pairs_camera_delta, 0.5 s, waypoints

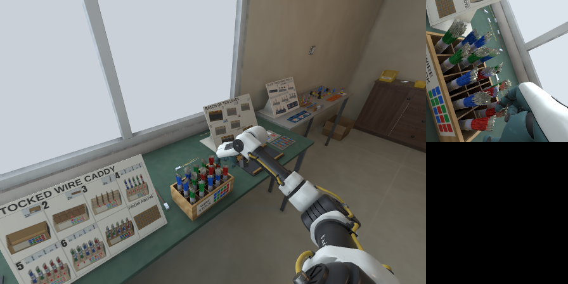R 56 101 809, 7 64 77, -96 -18 23, 26, tips 15 19 124, 15 76 125, 6 43 74, -10 40 66, -22 38 59. Base. Head -40 32. Camera 1470, 2 -84 -55

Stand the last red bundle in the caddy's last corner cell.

position x=+3 y=-58 z=-39 grip=+2 thumb thumb_x=+0 thumb_y=-1 thumb_z=+0 index index_x=+0 index_y=+1 index_z=+0 middle middle_x=+0 middle_y=+0 middle_z=+0 ring ring_x=+0 ring_y=+0 ring_z=+0 little little_x=+0 little_y=+0 little_z=+0 | base forward=+0 left=+0 turn_left=+0.0 | head pan=+0.1 tilt=+0.0
